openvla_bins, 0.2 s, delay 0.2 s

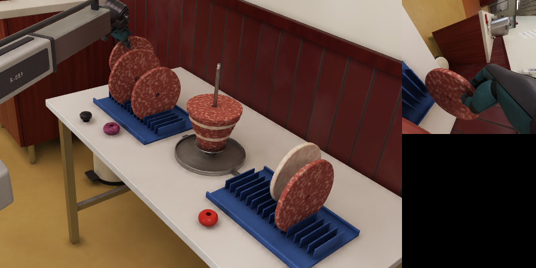R -284 -341 1807, 40 54 74, -62 -43 65, 8, tips 17 37 121, 20 60 122, 4 59 122, -12 57 119, -27 73 108. Base. Camera 886, 7 -85 -52

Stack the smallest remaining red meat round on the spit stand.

139 98 109 123 137 111 0 127 127 129 128 128 128 128 128 128 128 128 128 128 128 128 128 128 128
